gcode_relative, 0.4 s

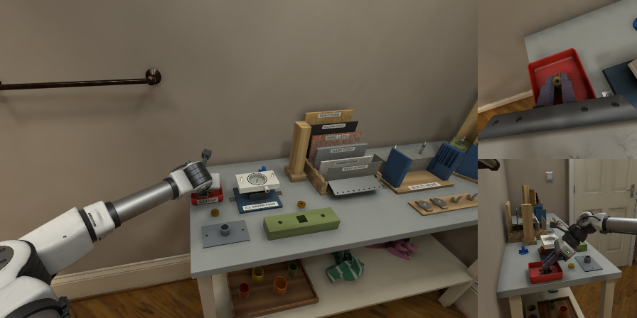R 847 -209 843, 65 -28 -70, -39 -92 1, 15. Camera 250 -40 1341, 75 -38 -54, -45 -89 0

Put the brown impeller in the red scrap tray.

G91 G1 X0.5 Y0.3 Z-3.5 A0.0 B0.0 C0.0 S32.4
